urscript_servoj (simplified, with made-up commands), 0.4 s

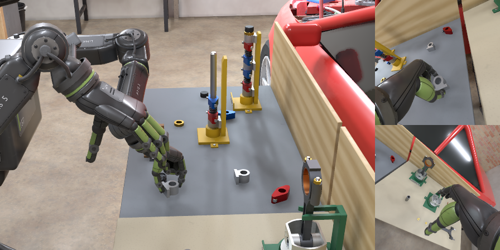R joints 128 81 -82 98 91 -99 18, 398 -448 378, 0 0 -100, 100 0 0, 96, tips 15 -12 123, 21 106 124, 4 106 125, -13 107 122, -28 104 102. L joints 94 5 -110 101 57 -87 132, 459 -42 44, 4 -12 -99, -89 -46 2, 22, tips 15 -21 124, 15 -71 125, 6 -45 63, -11 -43 56, -22 -42 51. Torso joints 326. Base. Camera 491 -1196 816, 1 89 -46, 100 -2 -2
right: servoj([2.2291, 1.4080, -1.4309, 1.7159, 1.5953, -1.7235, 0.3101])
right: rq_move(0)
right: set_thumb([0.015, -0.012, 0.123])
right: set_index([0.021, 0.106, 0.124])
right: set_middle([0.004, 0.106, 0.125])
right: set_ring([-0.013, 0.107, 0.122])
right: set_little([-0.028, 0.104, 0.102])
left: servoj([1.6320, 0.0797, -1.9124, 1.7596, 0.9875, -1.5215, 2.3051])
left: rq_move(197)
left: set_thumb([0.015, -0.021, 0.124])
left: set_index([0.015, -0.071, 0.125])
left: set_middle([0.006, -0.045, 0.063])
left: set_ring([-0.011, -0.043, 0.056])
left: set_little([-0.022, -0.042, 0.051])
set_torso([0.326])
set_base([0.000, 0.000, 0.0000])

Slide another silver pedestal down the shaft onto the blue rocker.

right: servoj([2.2224, 1.4169, -1.4344, 1.7285, 1.5944, -1.7125, 0.3133])
left: servoj([1.5238, -0.0348, -1.8265, 1.5754, 1.0515, -1.7759, 2.5416])
left: rq_move(238)
left: set_thumb([0.017, -0.039, 0.120])
left: set_index([0.017, -0.053, 0.121])
set_torso([0.332])
set_base([0.000, 0.000, 0.0001])
